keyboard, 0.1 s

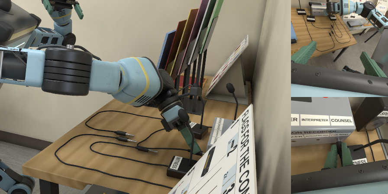R 158 385 706, 52 69 -50, -28 -41 -87, 12. L -295 79 1145, 46 50 -73, -79 -14 -59, 110. Camera 434, 2 33 94, 100 -6 0

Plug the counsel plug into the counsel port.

R> d4 s1 x12
